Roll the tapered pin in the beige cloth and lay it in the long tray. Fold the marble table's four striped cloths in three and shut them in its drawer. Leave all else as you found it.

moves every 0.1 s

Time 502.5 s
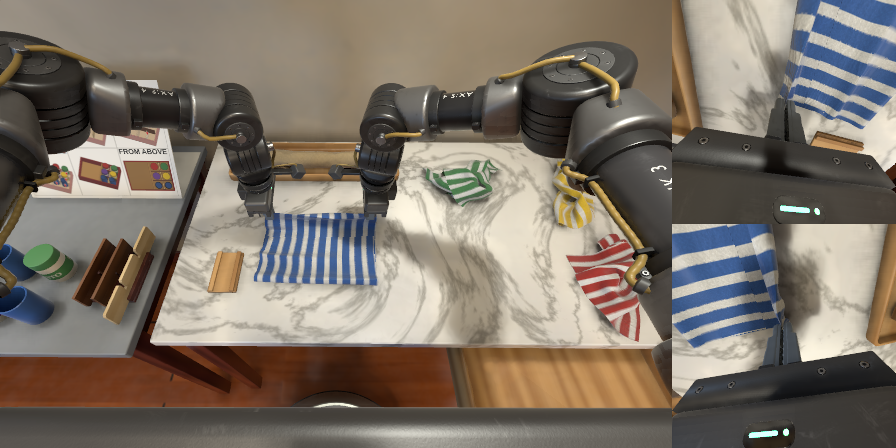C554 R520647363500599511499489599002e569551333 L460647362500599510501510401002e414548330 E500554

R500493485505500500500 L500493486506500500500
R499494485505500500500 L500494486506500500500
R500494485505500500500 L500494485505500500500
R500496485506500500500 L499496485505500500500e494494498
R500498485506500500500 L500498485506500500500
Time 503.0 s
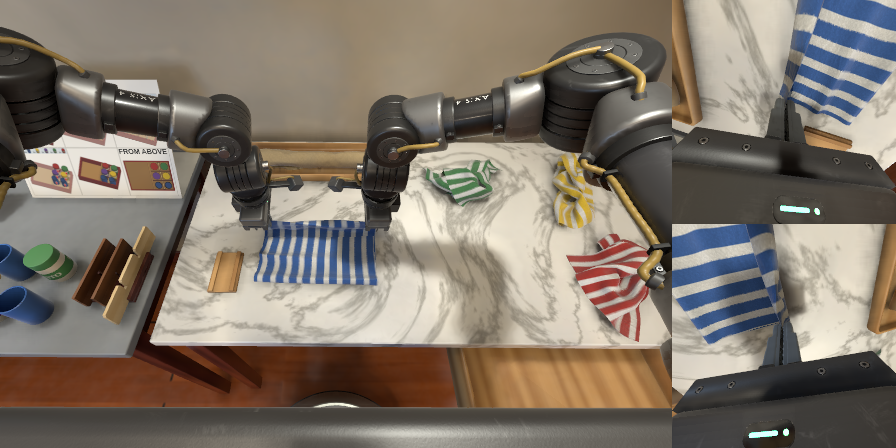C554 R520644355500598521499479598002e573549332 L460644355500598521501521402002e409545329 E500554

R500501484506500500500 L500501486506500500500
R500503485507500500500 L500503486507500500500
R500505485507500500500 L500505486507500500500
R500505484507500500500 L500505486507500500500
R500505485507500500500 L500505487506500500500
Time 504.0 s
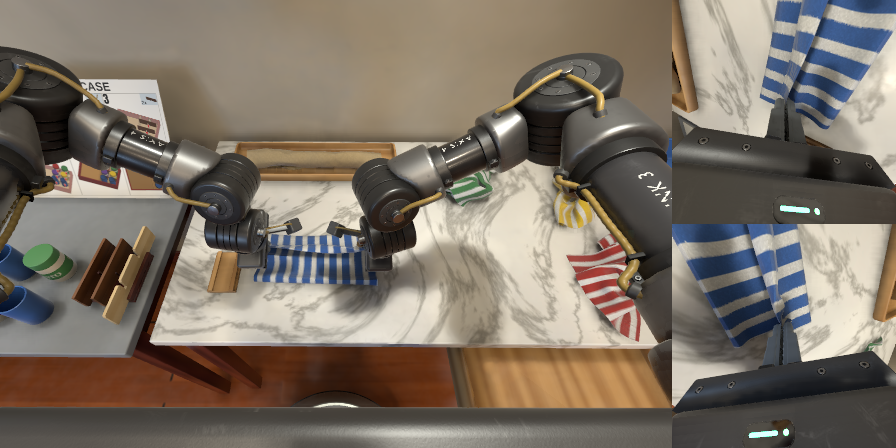C554 R520649341500592540499460592002e568554333 L460650342500592540501540408002e410551329 E500554

R500509490504500500500e487505500 L500509491504500500500
R500510490504500500500e484503500 L501509490504500500500
R500509491504500500500e484501501 L500508491504500500500
R500508492503500500500e485501500 L500508492503500500500
R500504495 L500505495502500500500
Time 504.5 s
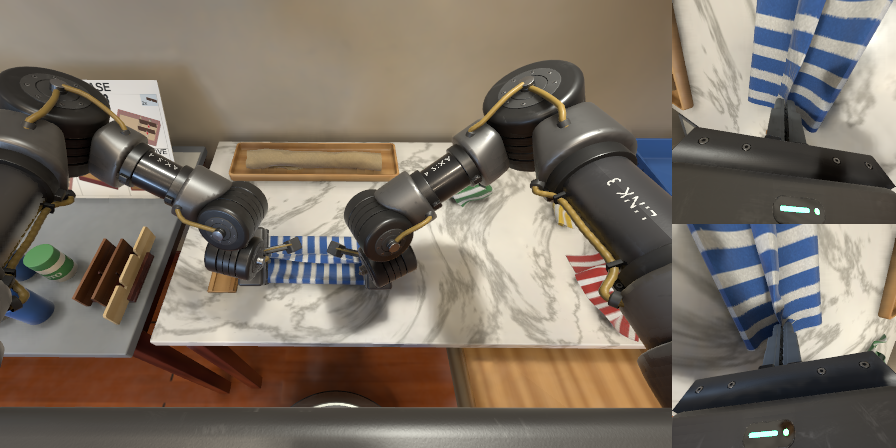C554 R520655336500588547499453588002e561557332 L460655337500589546501546411002e414557330 E500554

hold
hold
hold
hold
R500501498493500500510 L500501499493500500510
R499501497486500500513 L500501497486500500513
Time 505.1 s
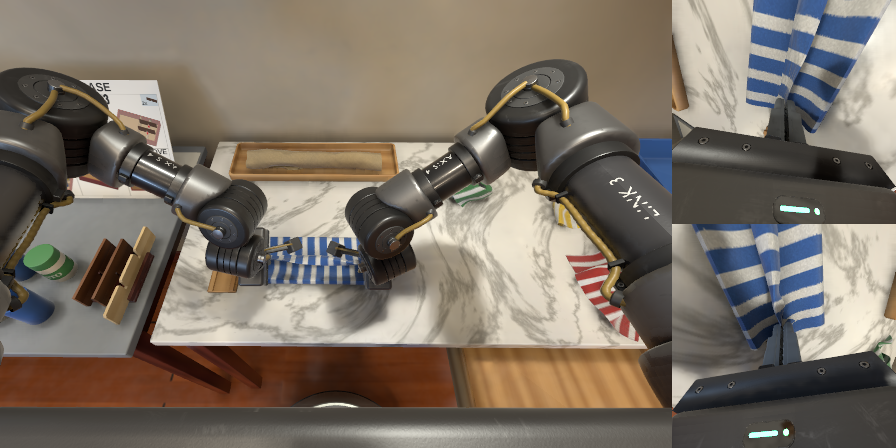C554 R520655335500591541499459591002e561556333 L460655337500591541501541409002e414557330 E500554

R499501497483500500500 L501500497482500500500
R499501496482500500508 L502500496482500500500e492489499
R499500494482500500500 L501501495482500500500
R499500494482500501500 L500501495482500500500
R500500494482500501500 L500500495482500500500
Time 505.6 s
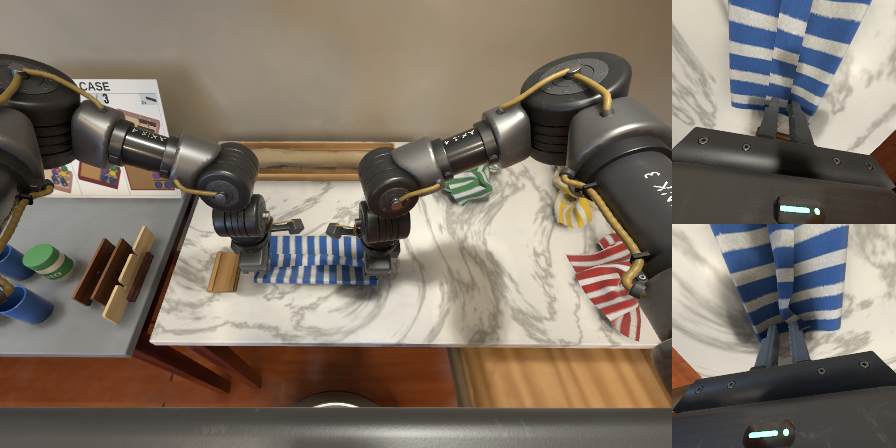C554 R519655333500600510499490600016e570554333 L460655335500600510501510400015e409553329 E500554

R500501494483500500500 L500500493482500500500
R500500493484500500500 L500500492484500500500
R499499491486500500500 L500499491486500500500
R500497489489500500500 L500498489489500500500
R500497487492500500500 L500496488492500500500
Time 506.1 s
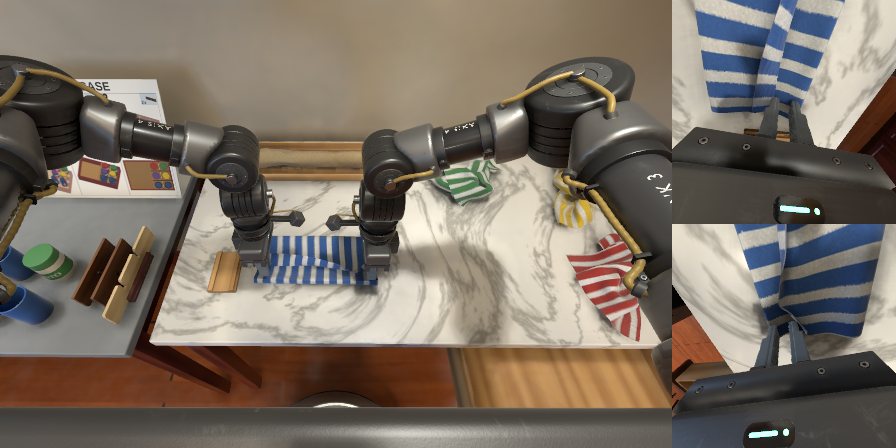C554 R519654328500599485499515599016e571555332 L460655330500599484501484401015e410553329 E500554

R500496487492501500500 L500496487493500500500
R500495487493500500506 L500495488493500500506
R500491490498500500500 L499492490498500500500
R500487492503500500512 L499487492503500500514e495487499
R500483493507500500500 L500483493506500500500
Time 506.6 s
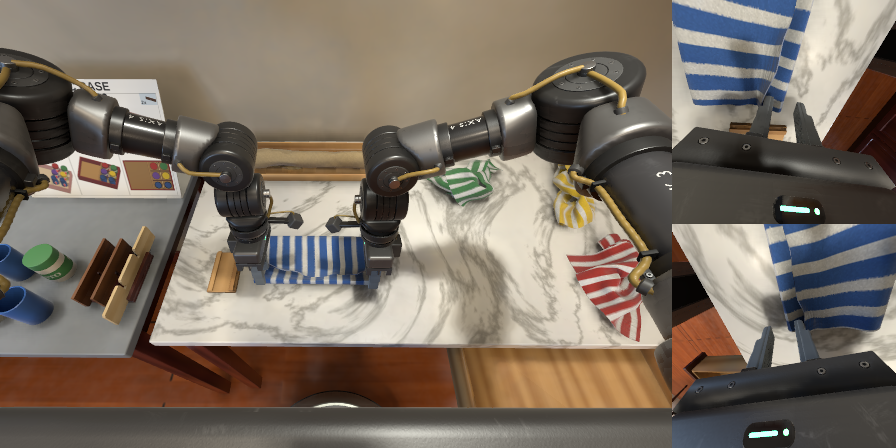C554 R519650322500598481500519598030e573554332 L460650324500598481501481402029e409551328 E500554

R500481493508500500505 L501481493508500500506
R500482494507500500500 L500482494508500500500
R500486496506500500500 L499485495506500500500
R500491498 L500491498503500500500
hold
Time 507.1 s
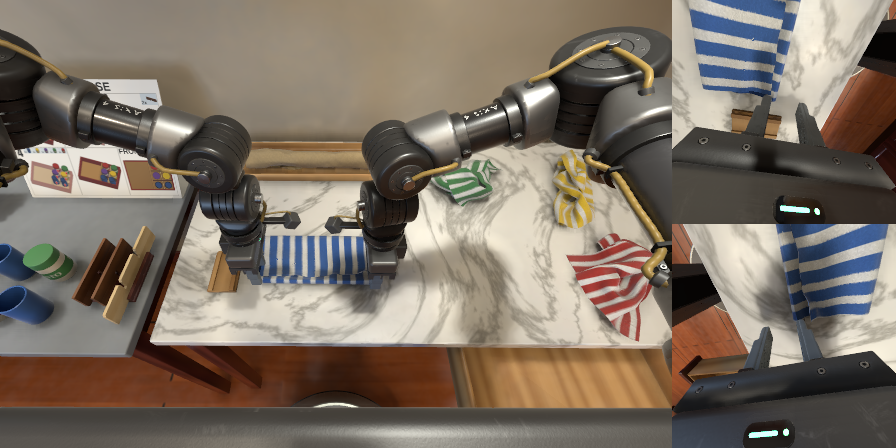C554 R519643320500600491500509600035e574547333 L460643322500600491501491400035e407545328 E500554

R500500500
hold
R500501501501500500511 L500501500500500500510
R499504505502500500500 L501504503502500500500
R498508511503500500525 L502508508503500500524
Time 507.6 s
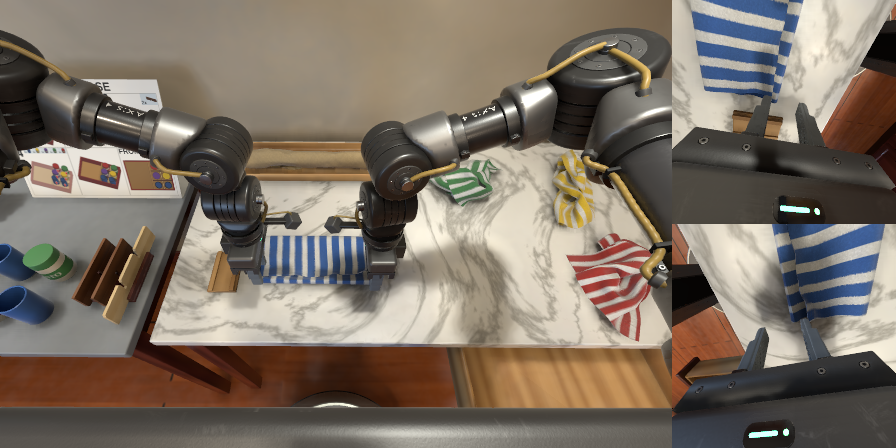C554 R519644322500600493500507600053e573548333 L460644324500600493501493400035e407545328 E500554

R497512516504500500500 L503511513505501500500
R497514518505500500508 L503513515505500500530
R497513515505500500500 L503514512504500500500
R498512509e492505501 L502514508503500500500
R499513504502500500500 L501513503
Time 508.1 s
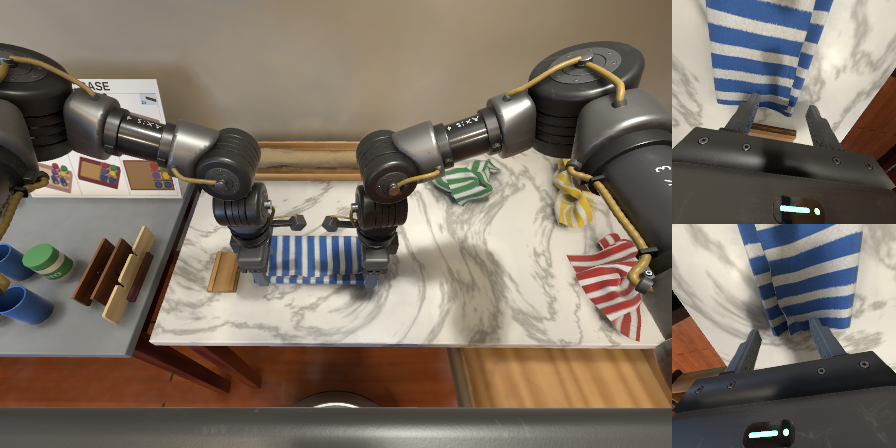C554 R517651329500600499500501600068e570551333 L462651329500600499500499400065e409550329 E500554

R500513501 L500513501
R500513500 L500513500
R500513500 L500513500
R500507500 L500507500501500500500
hold
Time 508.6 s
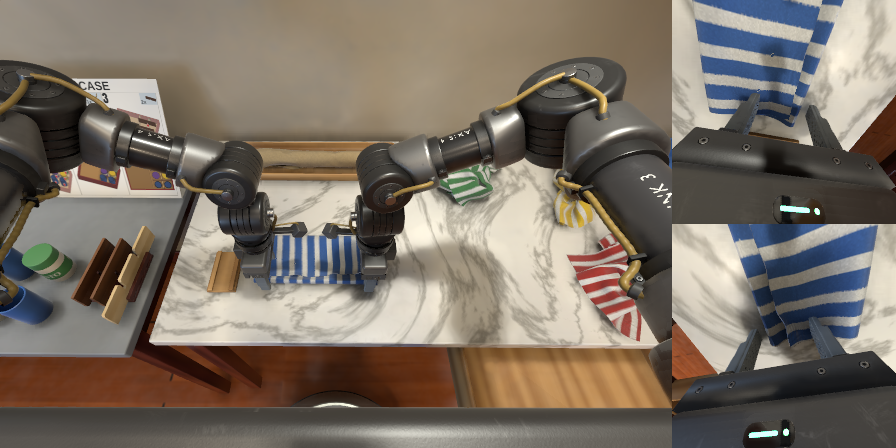C554 R517656329500600500500500600068e569555332 L462656329500600500500500400065e410555329 E500554

R500500500
hold
hold
R500501500 L500502500
R500503500 L500503500
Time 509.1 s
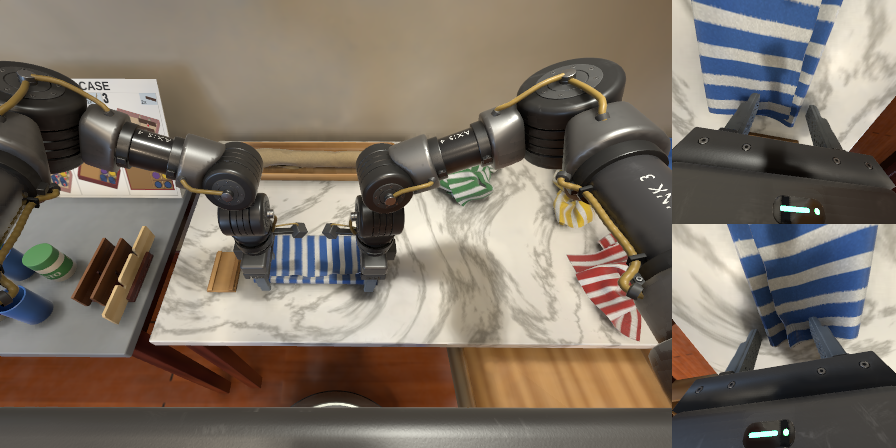C554 R517656329500600500500500600068e569556332 L462656329500600500500500400065e410555329 E500554

R500504500 L500504500
R500504500 L500504500
R500503500 L500503500
R500502499 L500502500
R500502499
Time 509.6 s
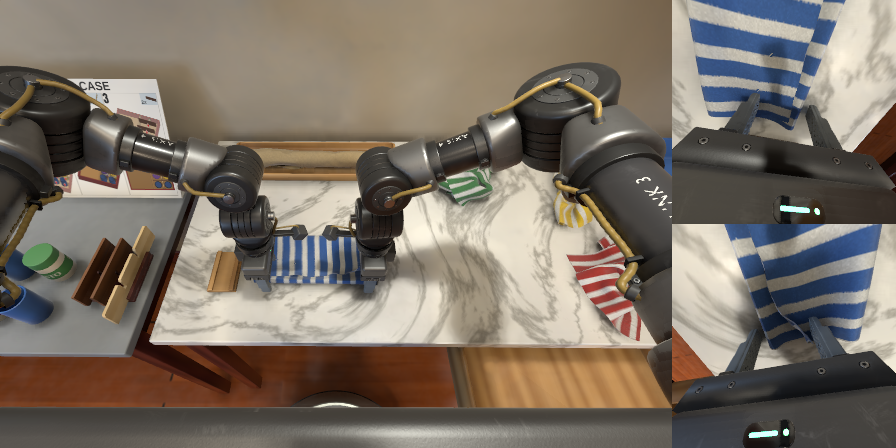C554 R517658329500600501500499600068e569557333 L462658329500600500500500400066e410556329 E500554

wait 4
L500502500
hold
hold
R500502500
hold
R500502500499500500496 L500501500499500500496
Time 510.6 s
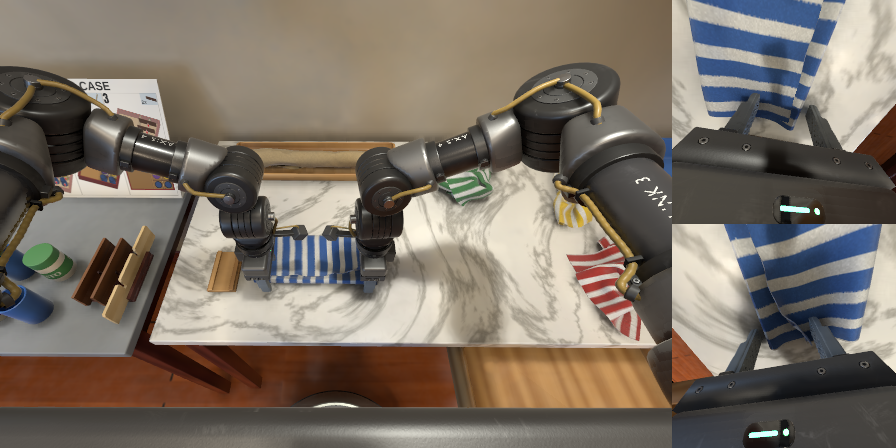C554 R517658330500600501500499600068e569557333 L462658330500600501500501400065e410556329 E500554

R500502501 L500501501
R500502502499500500496 L500502502499500500496
R500502502499500500496 L500502503499500500496
R500502502 L500501503
R500502502499500500496 L500501503500500499496
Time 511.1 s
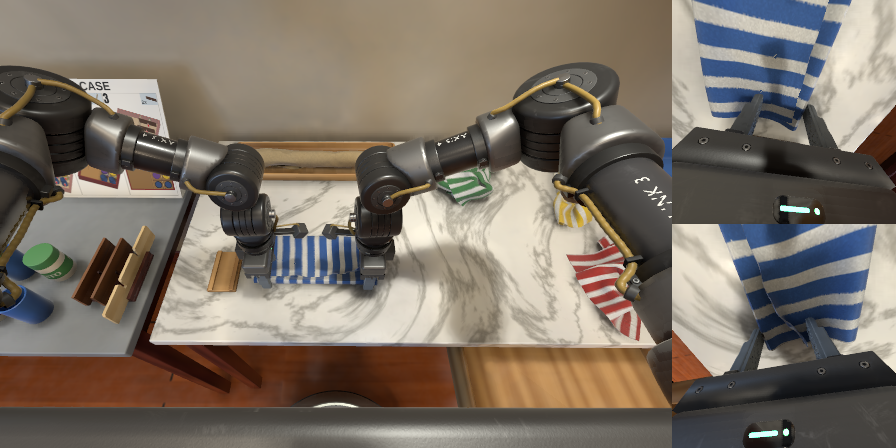C554 R517658331500600501500499600056e569557333 L462658331500600500500500400053e410556329 E500554

R500502503 L500502503
R500502503499500500496 L500501502499500500496
R501502504 L500501503
R501502503499500500496 L500502503499500500496
R501502503 L500502503
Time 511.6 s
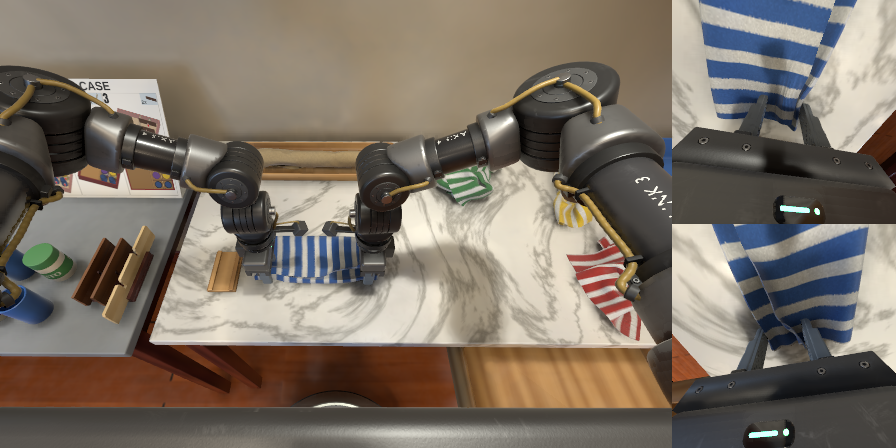C554 R517658332500600500500500600047e569557333 L462658332500600500500500400045e410556329 E500554

R500502503500500500496 L500502502500500500496
R500502503 L500502503
R500502503499500500496 L500501503500500500496
R500502503 L500502503
R500502503500500500496 L500502503499500500496
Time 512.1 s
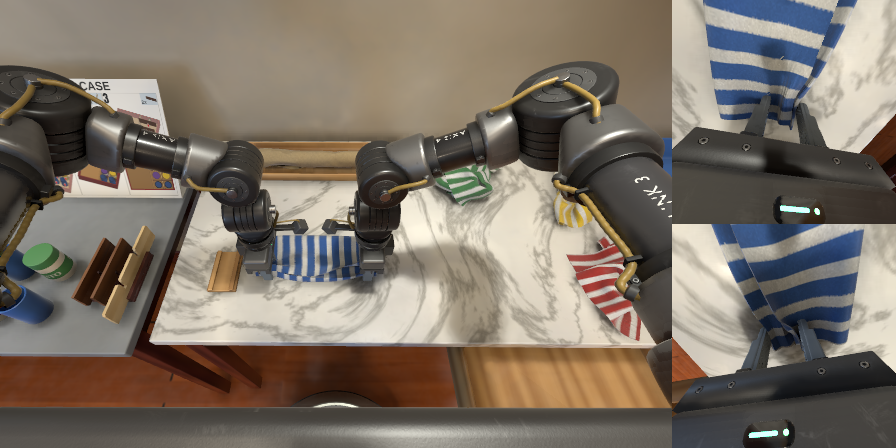C554 R517658333501600500500500600035e569557333 L462658333500600501500501400033e410556329 E500554

R501502503 L500501503
R501502503499500500496 L500502503500500500496
R501502504 L500502503
R500502503500500500496 L500502503500500500496
R500502503
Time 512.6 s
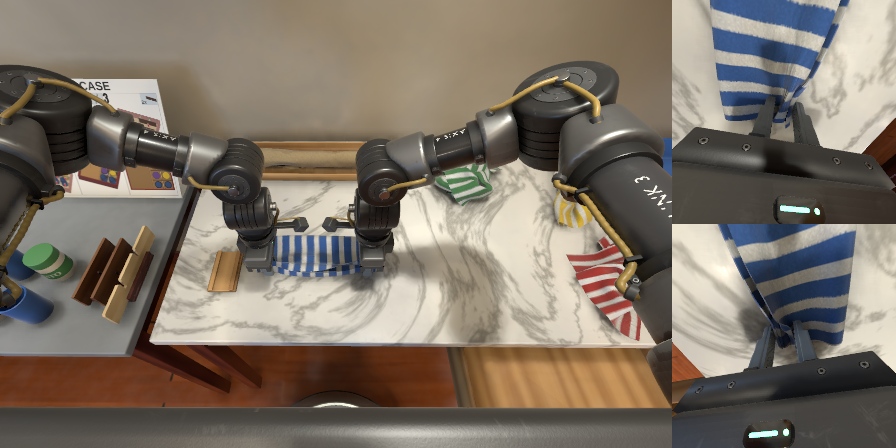C554 R517658335501600501500499600026e568557333 L462658334500600501500501400026e411556329 E500554

R500502503500500501496 L499502503499500500496
R500502505 L499501504
R501502506499500500496 L500502506500500500496
R501502506 L500502506
R500502504500500500496 L500502504500500500496
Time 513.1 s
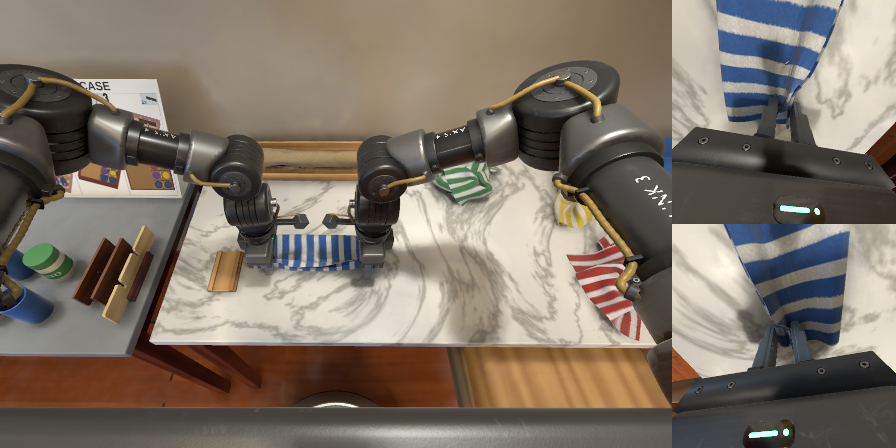C554 R517658337500600500499500600020e569556333 L462658336500600501500501400018e411556329 E500554

R500502502500500500500
R500502501500500500496 L500502501499500500496
hold
R500502500499500500496 L500502501500500500496
hold
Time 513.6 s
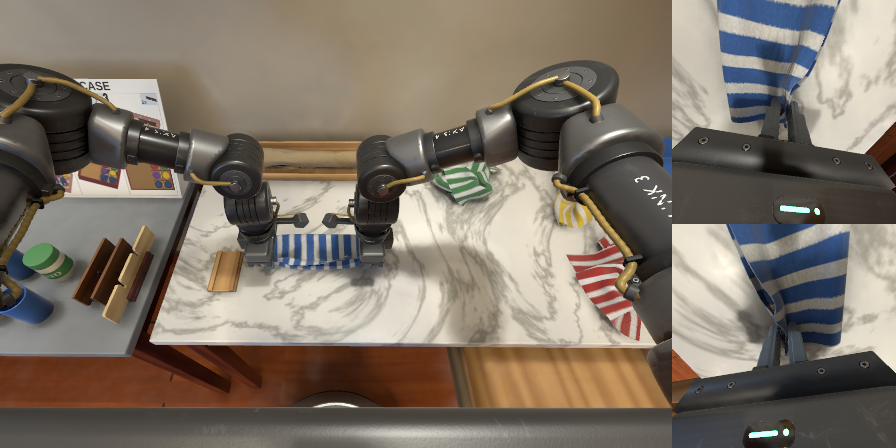C554 R517658337501600500499500600012e568556333 L462658336500600500500500400012e411556329 E500554

R501502500500500500497 L500502501
hold
R500502500500500500497 L500502501500500500497
hold
L500502500500500500497
hold
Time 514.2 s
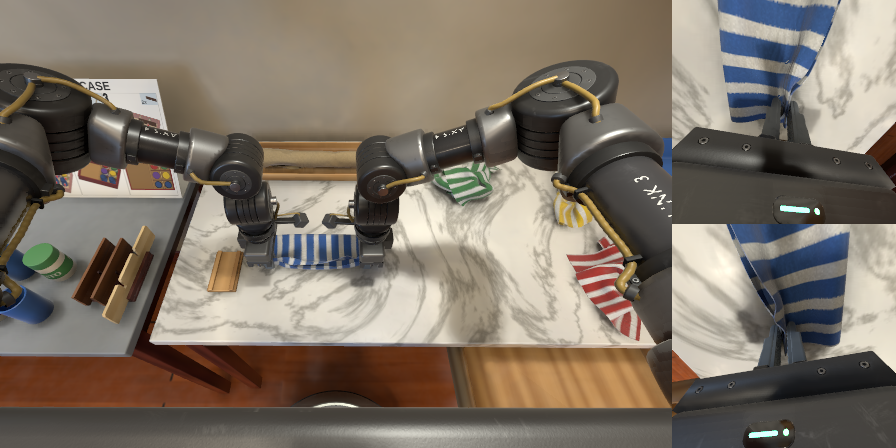C554 R517658337501600501499499600010e568556333 L462657336500600500500500400011e411556329 E500554

hold
R501501501 L500501501
R501496503499500501500 L500497503
R501491506 L500491506500500500497
R500485509 L501486509
R500480511 L500481511500499499497
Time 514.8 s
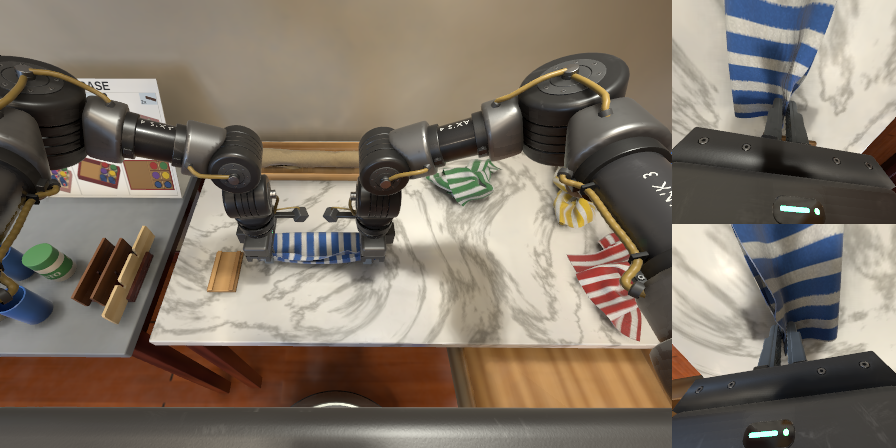C554 R517654339500600500499500600010e569554332 L462654338500600500500500400007e411553329 E500554

R500478511499500500500 L500479512
R500478511 L500478511
R500478510 L500478511
R501478508 L500479509
R501477507 L500477507499500500505e501481499
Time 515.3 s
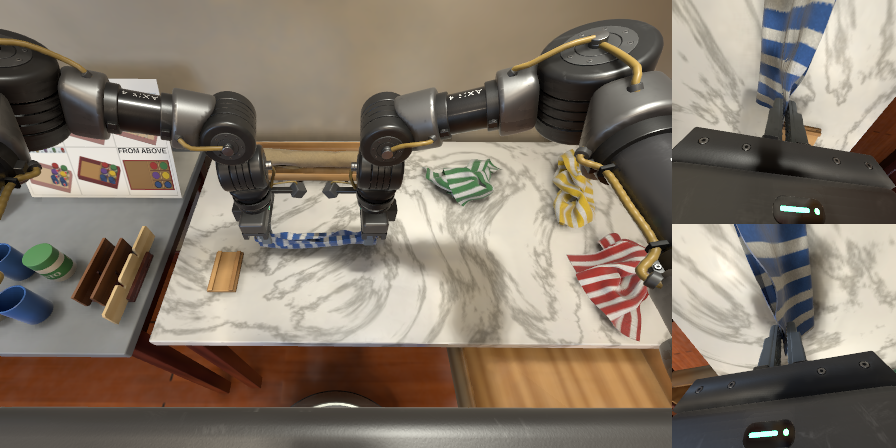C554 R517643344500600499499501600010e570545332 L462643344501600500501500400006e409545329 E500554

R500475506 L500475506e501479499
R500474504 L500473504
R500473502 L500473503
R501474501499501500500 L500474501
R500473502 L500474502
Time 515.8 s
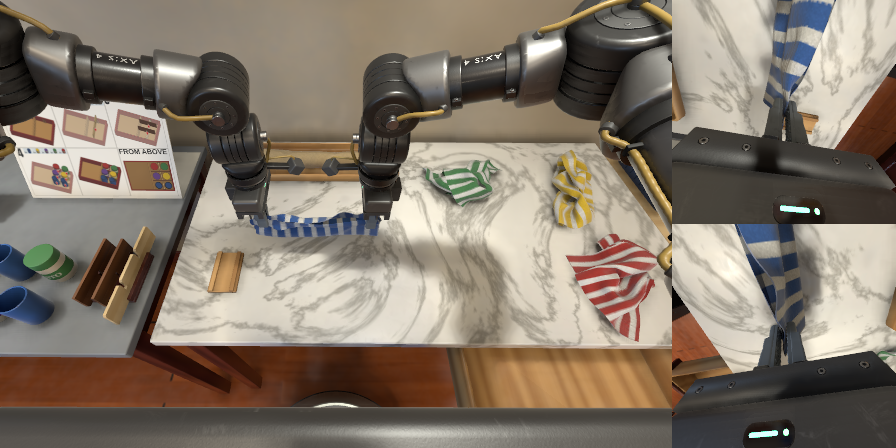C554 R518630347500600499500501600010e572536332 L462629346501600500501500400006e409536328 E500554

R500478501500500500500 L500479501
R500484500 L500484501
R500492500 L500491501
L500497500
R500500500
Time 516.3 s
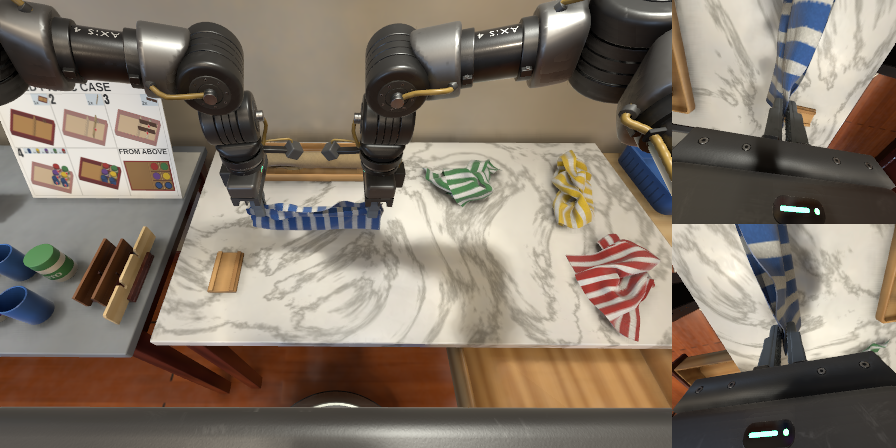C554 R518622347500600499500501600010e572531331 L462622347501600499501499400006e408531327 E500554

hold
L500500500
hold
hold
hold
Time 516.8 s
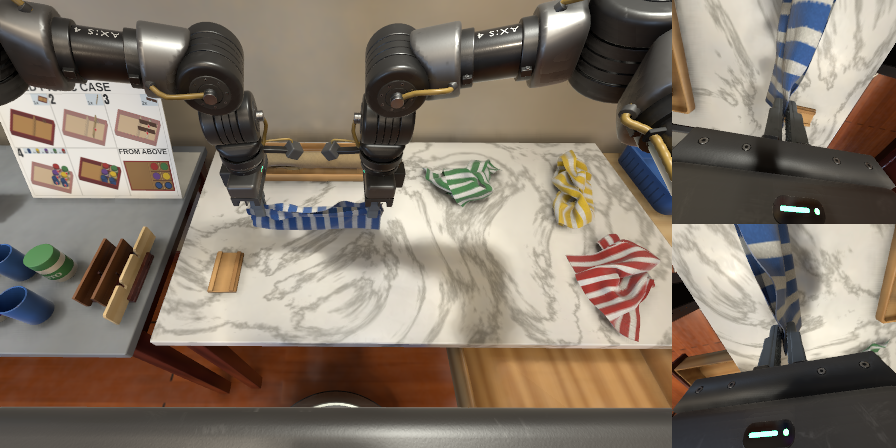C554 R518622347500600499500501600010e572531331 L462622347501600499501499400006e408531327 E500554

hold
hold
hold
hold
hold
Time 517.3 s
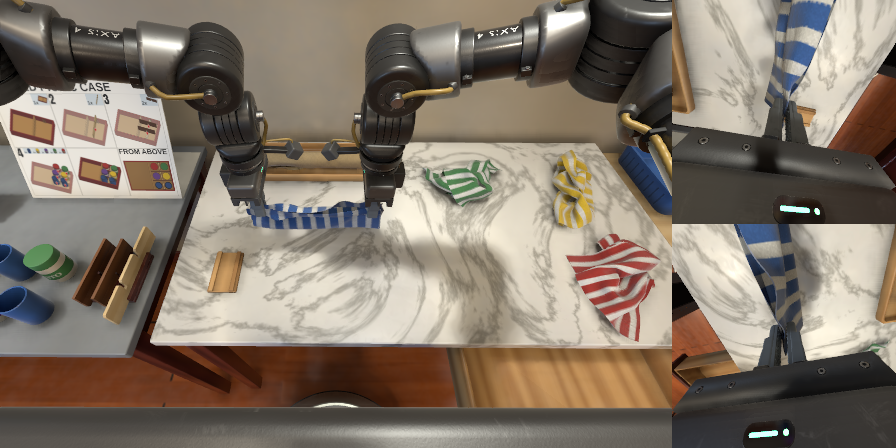C554 R518622347500600499500501600010e572531331 L462622347501600499501499400006e408531327 E500554

hold
hold
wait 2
B500500496
B500500487
B500500476
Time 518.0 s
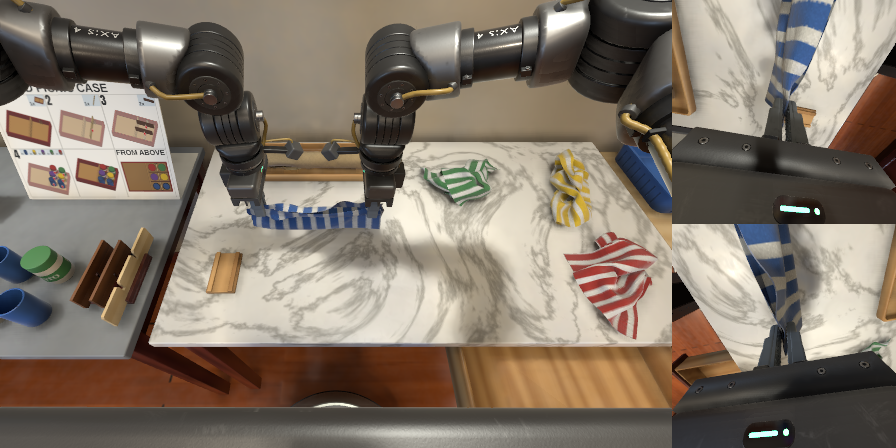C554 R518622347500600499500501600010e573531331 L462622347501600499501499400006e409531327 E500554

R502500500 L502500500 B500500466
R503500500 B500500456
B500500447
L501499500 B500500440
L501499500 B500500434
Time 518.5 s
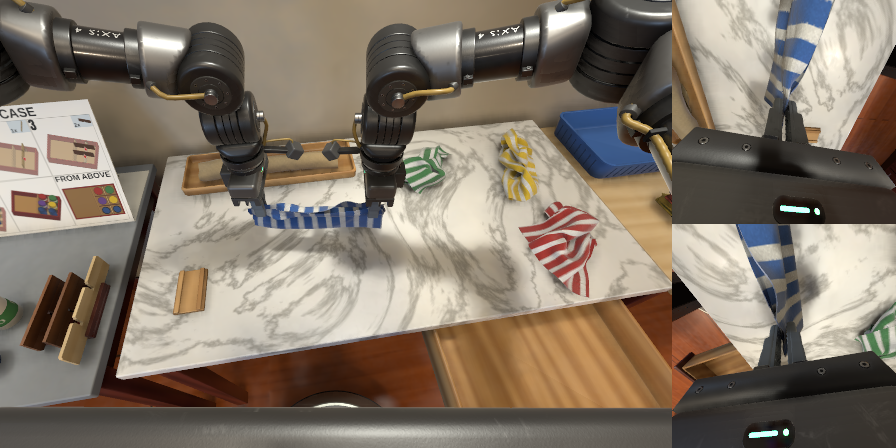C554 R518623347500600499500501600010e573531331 L462622347501600499501499400006e409531327 E500554

B500500428
L501500500501501501500 B500500425
R501499499500501500500 B500500420
B500500420
R501500500 L501499499 B500500419
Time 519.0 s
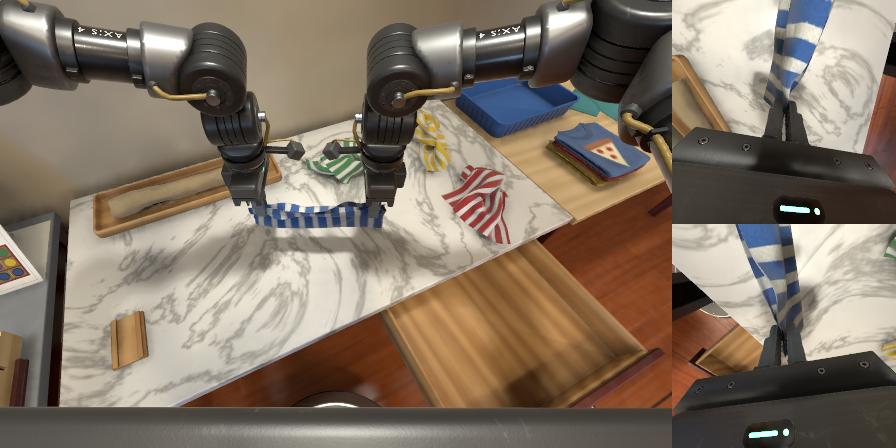C554 R518622347500600499500501600010e572531331 L462622347500600500500500400006e409531327 E500554

R500500500 B500500419
B500500422
B500500425
B500500429
B500500436
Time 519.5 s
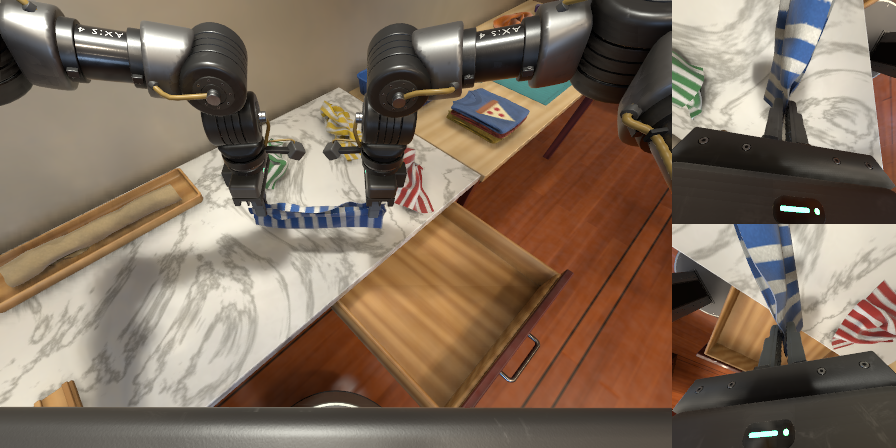C554 R518623347499600499500501600009e573531331 L462622347500600500500500400006e409531327 E500554

L499500499 B500500443
B500500451
B500500461
R498500499500500500497 L498500500 B500500470
B500500480
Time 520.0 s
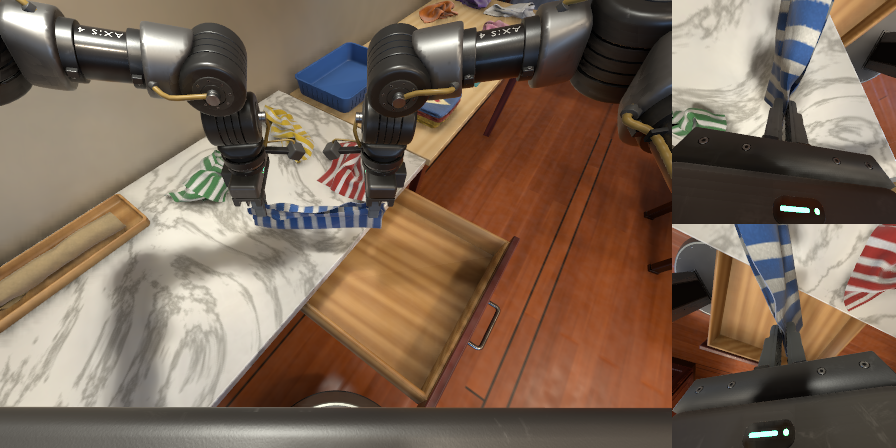C554 R518623347499600499500501600009e572531331 L462622347500600500500500400006e409531327 E500554

B500500490
R498499500 L498500499
hold
hold
R501500500
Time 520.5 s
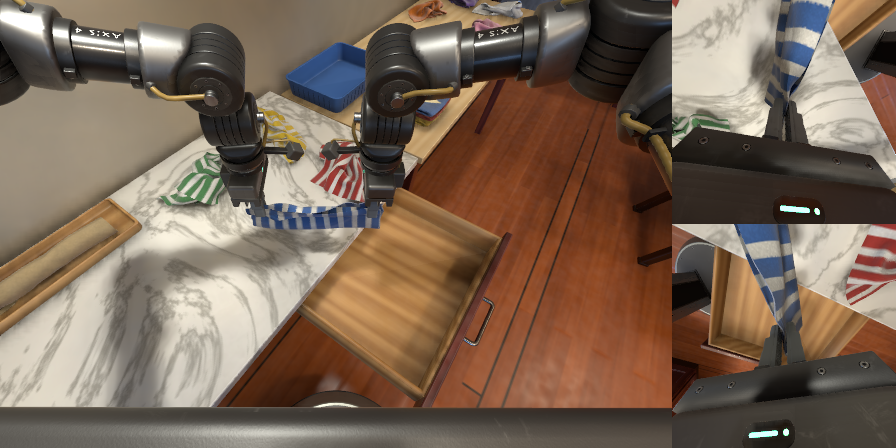C554 R518622347499600499500501600008e573531331 L462622347500600500500500400006e409531327 E500554

hold
hold
hold
hold
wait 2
B500500497
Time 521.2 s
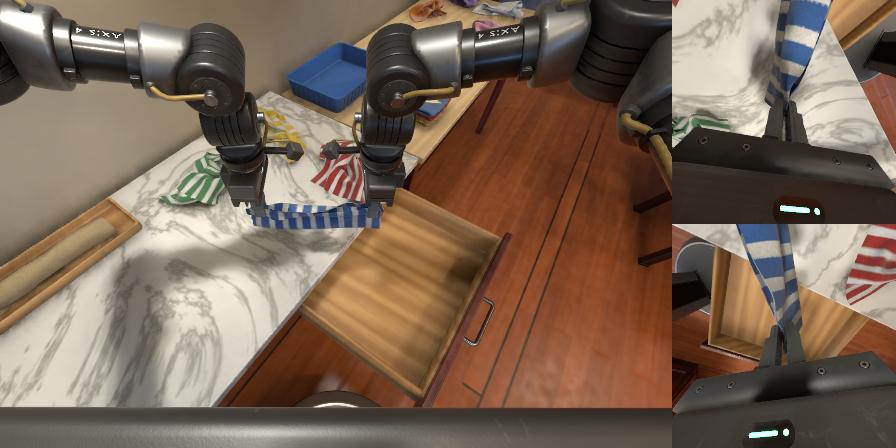C554 R518622347499600499500501600008e572531331 L462622347500600500500500400006e409531327 E500554

B500500486
B500500469
R502500500 L502500500 B500500456
B500500456
B500500468
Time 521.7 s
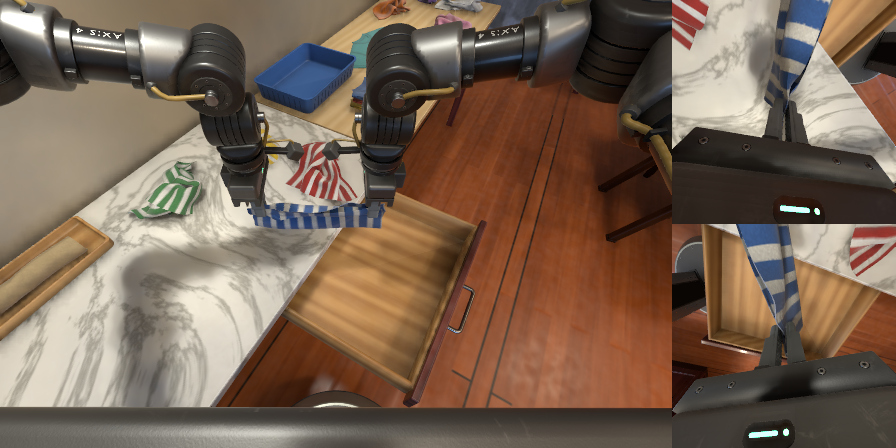C554 R518623347499600499500501600008e572531331 L462623347500600500500500400006e409531327 E500554

hold
R496499499 L496500499
hold
hold
L502499500
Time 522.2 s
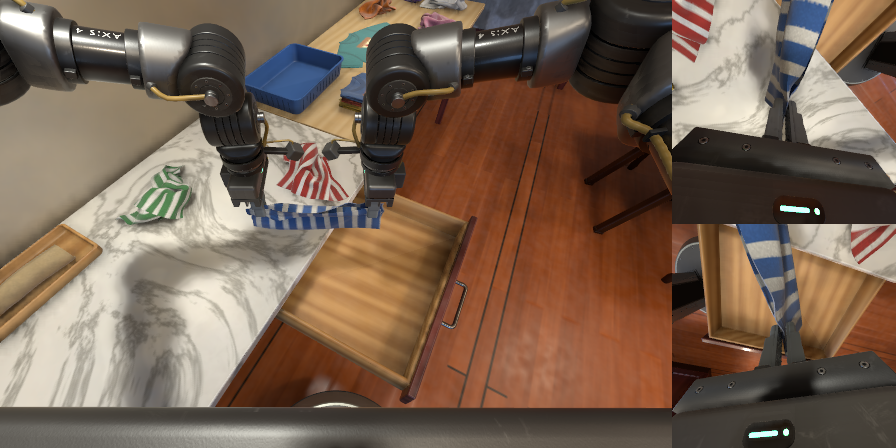C554 R518622347500600499500501600008e573531331 L462623347500600500500500400006e410531327 E500554

hold
hold
hold
R499501503501497500500 L500501497501497500500
R501503507502493500500 L503503493501493500500e502497500
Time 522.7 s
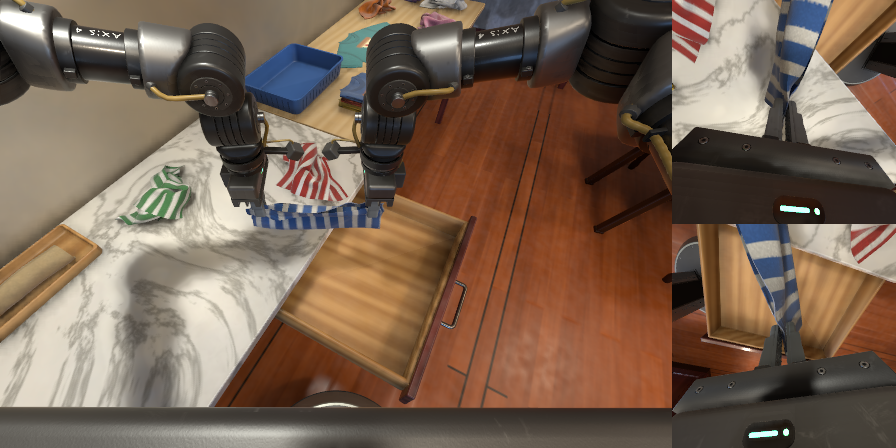C554 R518623347499600499499501600008e573531331 L462623346500600501502501400006e409531327 E500554

R503505512502488500500 L506505489502489500500e505494500
R503506515503485500500 L507506486502485500500e506498501
R501506516504483500500 L507507485502483500500e506503502
R500507517504483500500 L507507484502483500500
R499507518503482501500 L509507484502483501500
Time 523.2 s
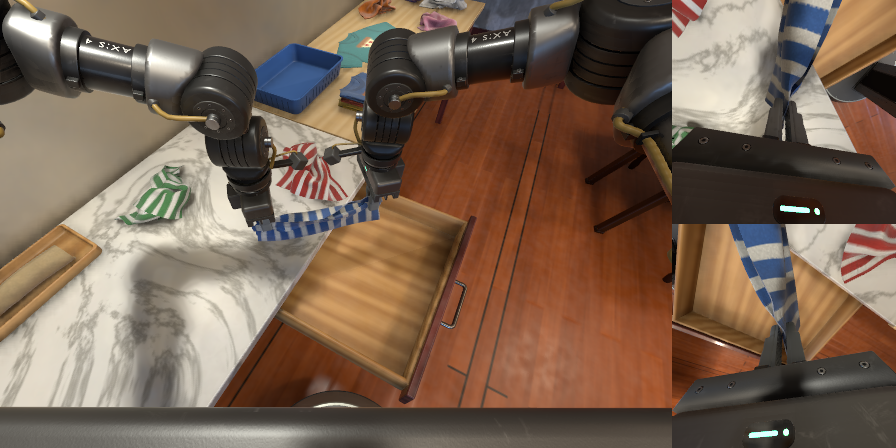C554 R518626355499600504472495596008e571532331 L465626339499600504528504404006e412531328 E500554

R499507517503482501500 L511507484503482501500
R498507516503482502500 L512508485503482501500
R497508516503482502500 L513508485502482501500e524500504
R495508516503482502500 L514508485502482502500e530494504
R494507515503482502500 L515507487502482502500e532496503
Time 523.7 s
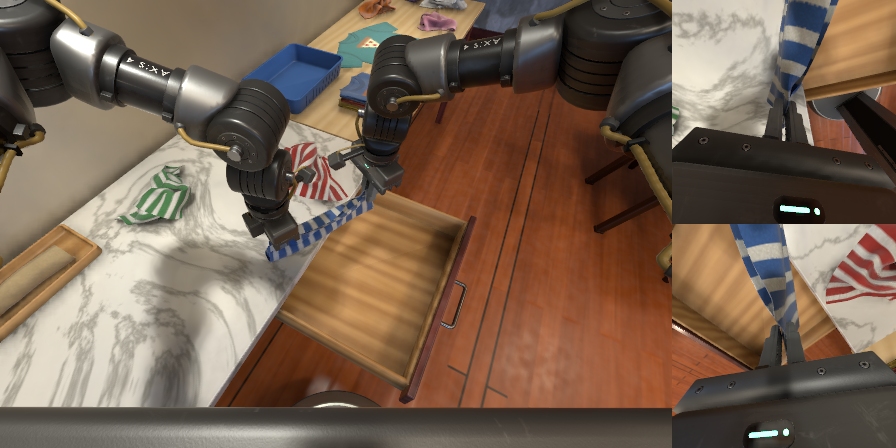C554 R517630364494600508442490581008e570534331 L472630331494600508557510419006e423532330 E500554

R494507513503482502500 L515507488502482502500
R492507513503482502500 L516507488502482502500
R491508512502482502500 L517507489502482502500
R491509511502483502500 L517509490502482502500
R492511510502484502500 L515512491502484502500
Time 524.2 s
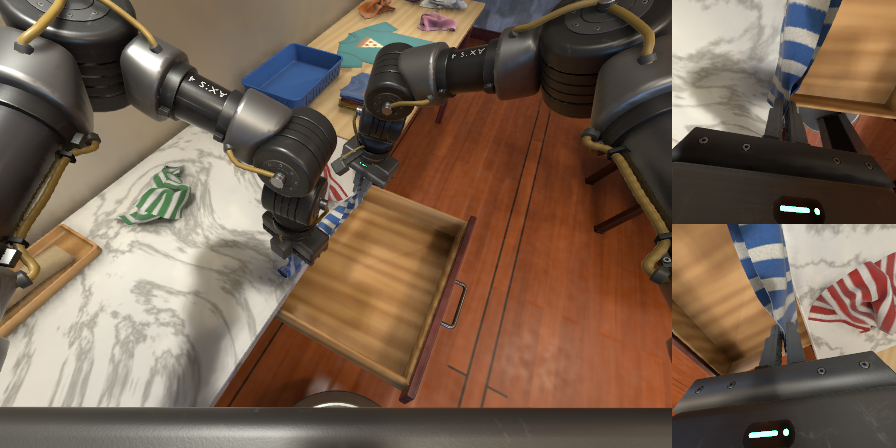C554 R513634370488599509421485560008e566537332 L479634326488599509578515439006e438535331 E500554

R493515508501487502500 L512515494501487502500e513533503
R495520505501492501500 L506520496501492501500e505535503
R496524503 L501525498e506520501
R496526502 L499526500e510508499
R498528501 L499527501e506512500
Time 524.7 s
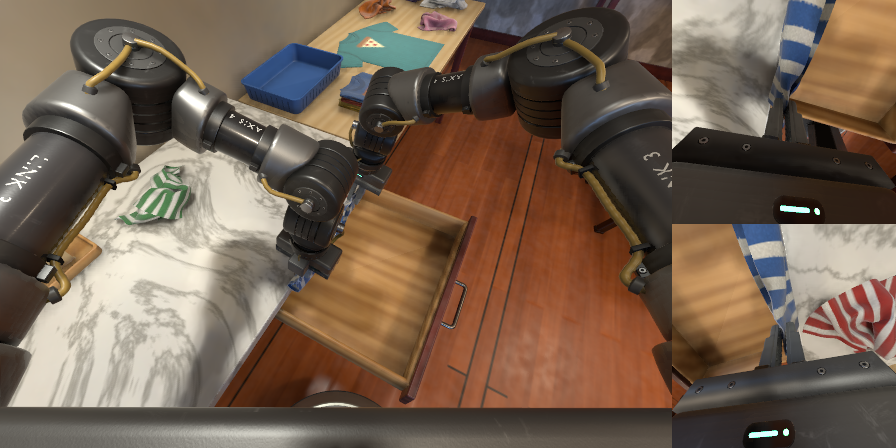C554 R510644373485599508413483547008e562545332 L484644324485598508586517453006e444546332 E500554

R499529501 L499528501
R498528501 L498529501
R498526502 L498527501500499500500
R499524501 L498525500
R499520500 L499520500
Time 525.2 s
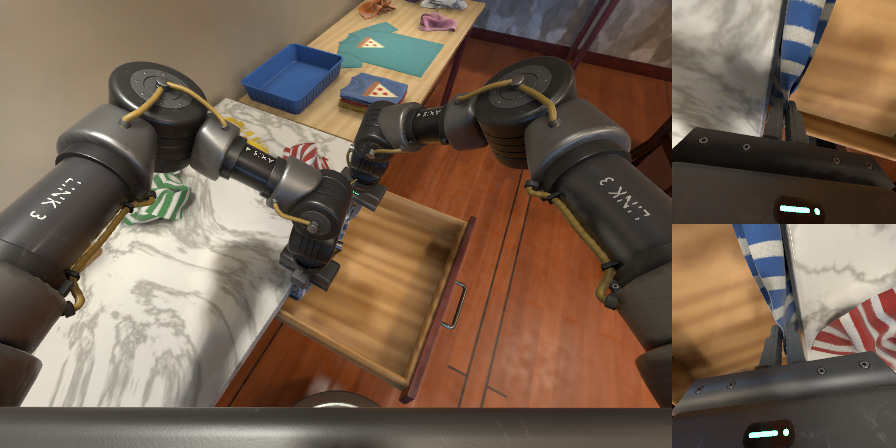C554 R509660374485599508413483547008e558556332 L483660324485599508587517453006e445558331 E500554

R500517499 L499516500
R500509500 L500509500e498511499
R500503500 Le497506500
hold
hold
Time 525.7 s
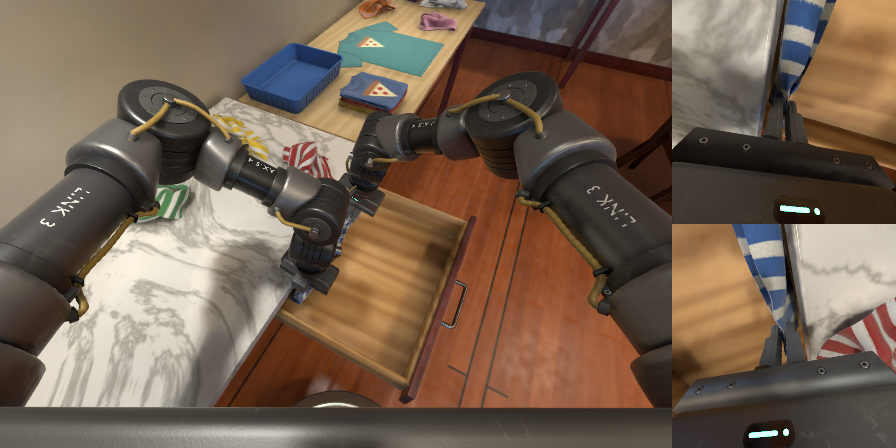C554 R509664374485599509414483547008e556560332 L482664324485599508587517453006e444562331 E500554

hold
hold
R500506500500499501500 L500505500
R501511499 L500511499
R503515498 L502514498
